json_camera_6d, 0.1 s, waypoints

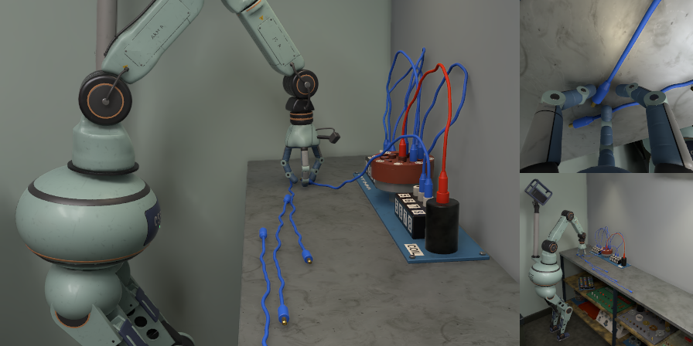R 115 15 1562, 5 97 25, -84 18 -51, 34, tips 0 -26 146, 21 12 146, -21 12 146. Base. Camera 432, -5 -97 -25
{"arm": {"position": [0.115, 0.015, 1.562], "rotation": [0.538, 0.188, -0.822, -0.841, 0.179, -0.510], "gripper": 0.034, "thumb": [0.000, -0.026, 0.146], "index": [0.021, 0.012, 0.146], "middle": [-0.021, 0.012, 0.146]}, "base": [0.000, 0.000, 0.000]}

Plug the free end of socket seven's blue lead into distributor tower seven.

{"arm": {"position": [0.115, 0.010, 1.561], "rotation": [0.538, 0.188, -0.822, -0.841, 0.179, -0.510], "gripper": 0.034, "thumb": [0.000, -0.025, 0.146], "index": [0.021, 0.012, 0.146], "middle": [-0.021, 0.013, 0.146]}, "base": [0.000, 0.000, 0.000]}
